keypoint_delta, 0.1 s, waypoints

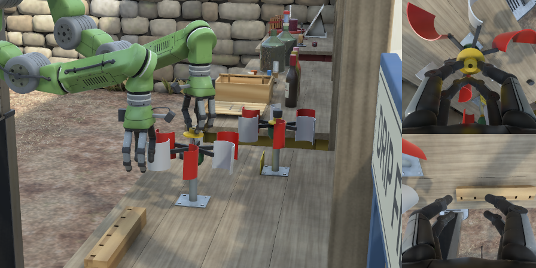R -148 529 1605, 0 100 0, -18 0 -98, 60, tips 18 -38 147, 18 38 147, -18 38 147, -18 -38 147. L 1 496 1824, 1 100 -1, -55 1 84, 19, tips 19 20 147, 18 -15 147, -18 -5 147, -18 5 147. Base. Camera 718, 0 27 96, 100 -1 0

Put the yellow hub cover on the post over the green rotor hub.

R500499501500501504501501495t500500500i500501500m500500500r500500500 L499504501511499485494499510t499485495i500522490m500521488r500479488 B500501500
